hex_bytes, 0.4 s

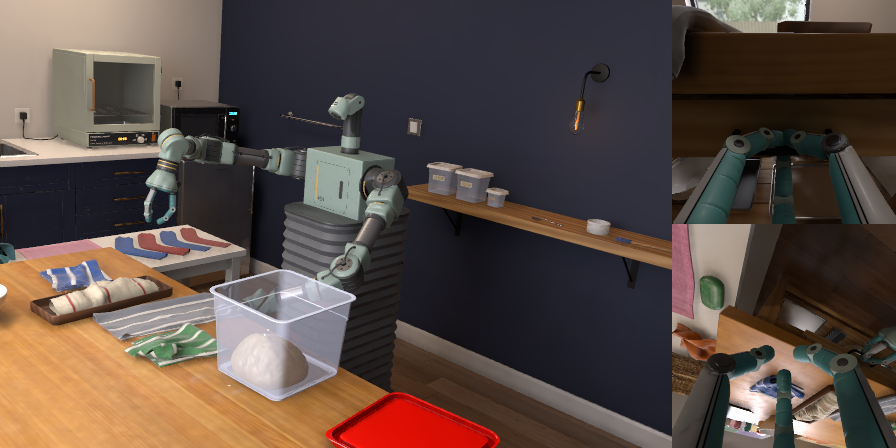R -518 562 2033, -19 96 -23, 68 -4 -73, 26, tips 0 -21 147, 18 10 147, -18 11 147. L -331 778 1747, -70 3 -71, -63 -50 60, 0, tips 0 6 142, 2 -4 142, -5 -3 143. Base. Camera 1579, 2 25 97, 100 -9 0

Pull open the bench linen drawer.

800800800800800800D178008008008008008008008008007F77F9695800800800C3A800800800800800800800800800800800800
